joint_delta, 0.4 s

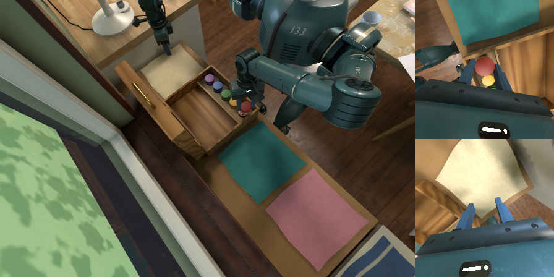R joints 134 70 -126 112 -75 91 -114, 394 -350 156, -1 -1 -100, -48 -87 1, 47. L joints 122 21 -110 123 -72 78 -27, 329 71 122, 9 16 -98, 86 -51 -1, 42. Torso joints 262. Base. Camera 635 324 829, -14 -33 -93, -77 63 -10

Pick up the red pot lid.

L472460488498471473544491 B500500500
